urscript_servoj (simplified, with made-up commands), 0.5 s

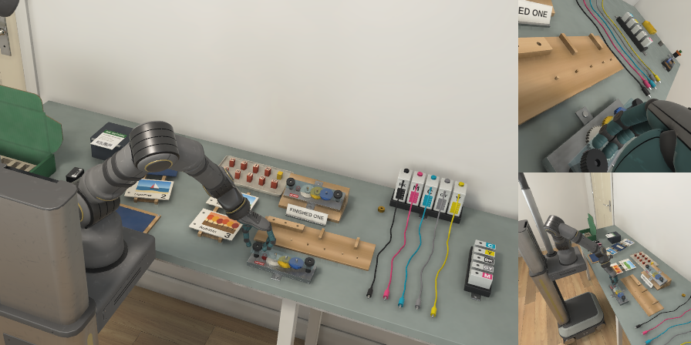R joints 106 37 62 131 73 -45 -67, 295 -328 53, 0 0 -100, 19 -98 0, 29, tips 13 19 104, 20 60 105, 5 61 105. Torso joints 536. Base. Camera -949 -703 1166, 79 24 -56, 34 -94 7
servoj([1.8461, 0.6536, 1.0740, 2.2780, 1.2736, -0.7816, -1.1611])
rq_move(163)
set_thumb([0.013, 0.019, 0.104])
set_index([0.020, 0.060, 0.105])
set_middle([0.005, 0.061, 0.105])
set_torso([0.536])
set_base([0.000, 0.000, 0.0000])

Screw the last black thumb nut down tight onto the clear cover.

servoj([1.8335, 0.6633, 1.0675, 2.2699, 1.2745, -0.7958, -1.1438])
rq_move(191)
set_thumb([0.013, 0.023, 0.104])
set_index([0.020, 0.056, 0.105])
set_middle([0.005, 0.054, 0.105])
set_base([0.000, 0.000, 0.0001])
